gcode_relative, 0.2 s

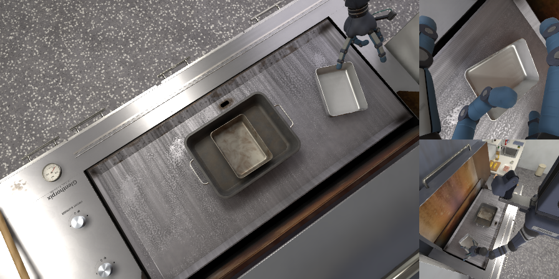R 407 168 256, 64 4 -77, 3 -100 -2, 150, tips 0 -88 146, 86 0 147, 0 107 134, 21 0 94. Base. Camera 570 -598 1275, -19 13 -97, 56 83 0

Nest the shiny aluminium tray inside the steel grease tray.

G91 G1 X3.4 Y-6.5 Z-0.2 A0.0 B0.0 C-2.3 S150.1
